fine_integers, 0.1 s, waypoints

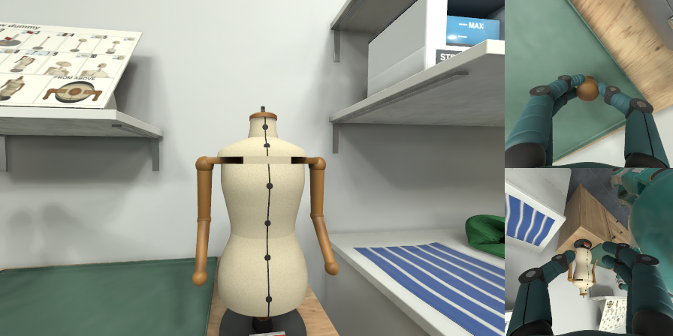R 210 -350 1195, 24 45 -86, -87 50 2, 39, tips 0 -29 145, 12 27 147, -12 27 147. L 396 695 856, 0 0 -100, 49 87 0, 20, tips 0 20 144, 12 -13 145, -12 -22 146. Base. Head 10 2. Camera 198 16 1117, 98 18 -3, 18 -98 0
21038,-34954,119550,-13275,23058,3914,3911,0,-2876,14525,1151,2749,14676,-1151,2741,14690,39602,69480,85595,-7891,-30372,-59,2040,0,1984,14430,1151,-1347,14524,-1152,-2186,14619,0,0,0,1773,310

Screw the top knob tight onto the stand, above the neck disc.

21044,-34876,119550,-13280,23098,3903,3938,0,-2872,14531,1151,2769,14684,-1151,2777,14697,35016,63753,88136,-7895,-30383,-28,525,0,-768,13031,1151,515,13673,-1152,369,13518,15,-37,1,1753,310
